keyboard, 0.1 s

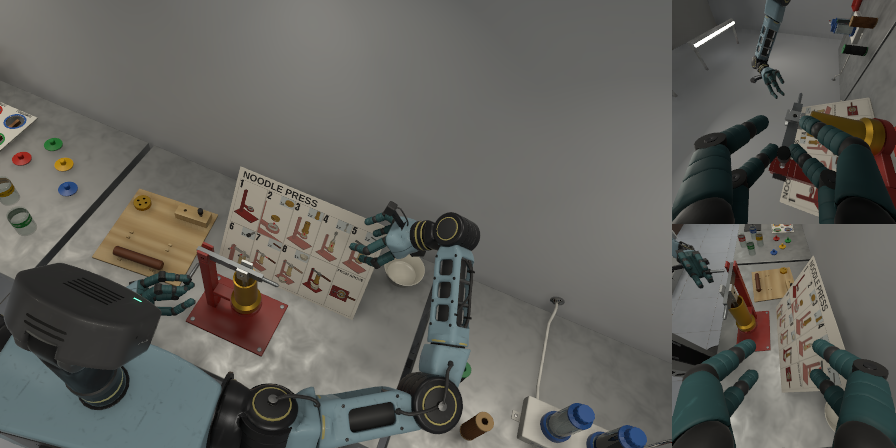R 185 901 573, -63 71 32, 46 0 89, 58, tips 19 -37 131, 19 37 131, -19 38 131, -19 -37 131. L -200 1010 482, 96 -21 20, 24 97 -10, 31, tips 19 24 131, 19 -24 131, -19 -13 133, -19 13 134. Base. Camera 1281, 11 82 56, 99 -13 0

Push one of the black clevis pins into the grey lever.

L> d2 r1 w4 x1
